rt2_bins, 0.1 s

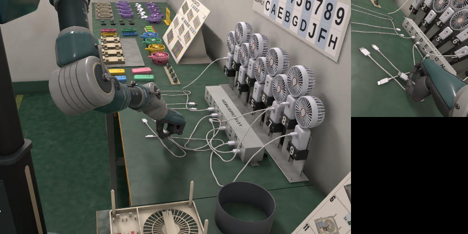R 204 -387 824, 5 3 -100, 80 -60 2, 0, tips 17 42 107, 19 56 108, 7 45 62, -10 43 56, -22 42 51. Base. Camera -738 -602 1470, 85 17 -51, 22 -97 4

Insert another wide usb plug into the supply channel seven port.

0 131 121 129 128 128 99 255 128 130 126 128 126 126 128 128 128 128 128 128 128 128 128 128 128 128
